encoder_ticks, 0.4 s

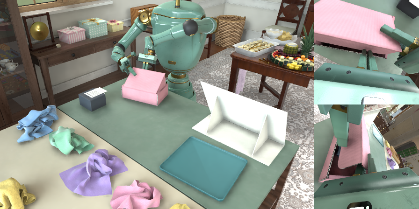R joints 34 37 -31 105 98 -50 -93, 547 -95 910, 43 84 -32, 51 7 86, 8. L joints 113 -3 -114 101 92 -85 137, 480 -62 900, 49 0 -87, 1 -100 0, 5. Torso joints 270. Base. Camera 1888 688 1625, -78 -36 -52, -43 90 1
2439,2467,1692,3242,3163,1475,987,8,3329,2012,745,3194,3096,1081,3602,5,270,0,0,2048

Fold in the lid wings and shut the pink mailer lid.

2350,2434,1738,3242,3177,1539,762,0,3315,2006,733,3200,3075,1083,3623,7,270,0,0,2048
